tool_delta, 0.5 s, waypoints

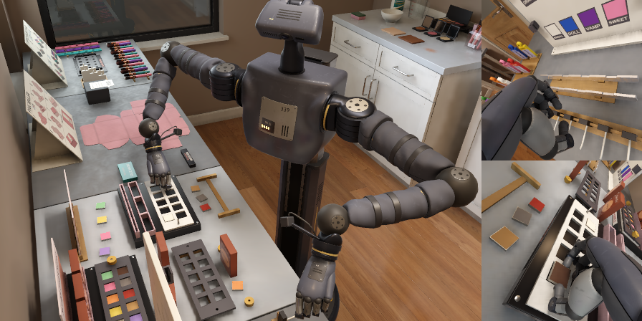R -267 988 1275, 0 100 0, 39 0 -92, 16, tips 17 25 106, 18 68 107, 6 45 65, -10 42 57, -22 42 52. L 158 855 646, 0 100 0, 41 0 91, 10, tips 17 -29 106, 17 -65 108, 6 -44 74, -10 -40 66, -22 -39 59. Base. Camera 1019, 1 56 83, 100 -1 0

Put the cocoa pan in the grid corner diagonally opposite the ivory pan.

R500500501500500500504t500497500i500503500m500500500r500500500l500500500 L500500500500500500499t500500500i500500500m500500500r500500500l501500500 B500500500
